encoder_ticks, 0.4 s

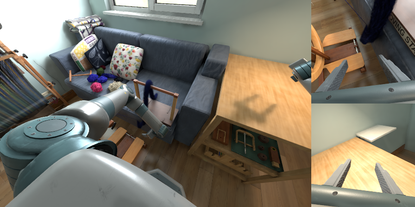R joints 74 32 -59 76 11 -74 -97, 933 -378 984, 82 -41 -39, -54 -78 -31, 70. L joints 59 29 -122 96 43 -88 -8, 445 327 439, 10 59 -80, 99 -17 0, 90. Torso joints 576. Base. Head 32 49. Camera 122 41 1298, 56 35 -75, 52 -85 0
2886,2410,1378,2908,2175,1205,942,70,2715,2381,657,3137,2532,1046,1961,90,576,0,0,2048,2407,2602

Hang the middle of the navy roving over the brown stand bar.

2886,2410,1378,2908,2175,1205,942,70,2717,2374,661,3148,2537,1032,1968,90,576,0,0,2048,2405,2602
